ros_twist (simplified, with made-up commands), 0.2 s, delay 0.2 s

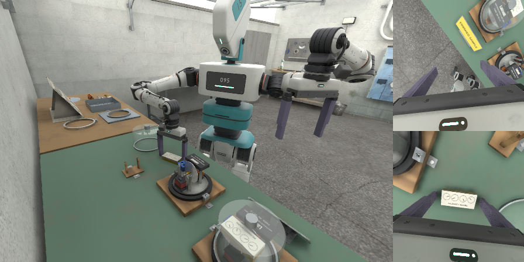R 400 -157 868, 0 0 -100, -6 -100 0, 128. L 445 347 1134, 0 0 -100, 60 -80 0, 128. Base. Camera 1051 275 1363, -83 -39 -41, -44 90 3

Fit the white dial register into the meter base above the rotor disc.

right_twist: {linear: {x: 0.000, y: 0.000, z: 0.000}, angular: {x: 0.00, y: 0.00, z: 0.00}}
right_gripper: {position: 0.068}
left_twist: {linear: {x: 0.000, y: 0.000, z: 0.000}, angular: {x: 0.00, y: 0.00, z: 0.00}}
left_gripper: {position: 0.128}
cmd_vel: {linear: {x: 0.000, y: 0.000}, angular: {z: 0.00}}
